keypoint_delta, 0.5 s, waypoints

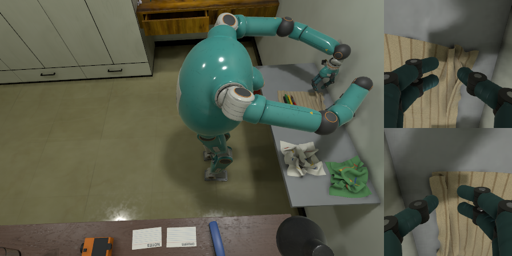R 683 945 636, 0 100 0, -100 0 -1, 22, tips 0 -20 146, 12 19 147, -12 19 147. L 676 945 841, 0 100 -2, 100 0 3, 21, tips 0 20 145, 12 -19 147, -12 -18 146. Base. Camera 1840, -4 85 53, 100 5 0

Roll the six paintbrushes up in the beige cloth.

R473491501517500501481500500t500491500i500509500m500509500 L471491505542499502460499500t500522500i500479500m500478500
